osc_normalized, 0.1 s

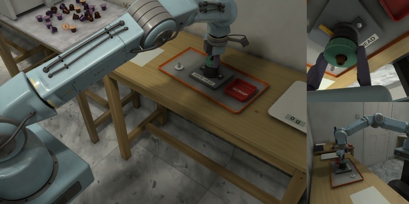R 747 -129 83, -1 0 -100, -62 -78 1, 53. Base. Camera -9 -534 698, 53 50 -68, 65 -76 -6

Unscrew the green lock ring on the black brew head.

[0.000, 0.000, 0.000, 0.000, 0.000, 0.000, -0.19, 0.000, 0.000, 0.000]
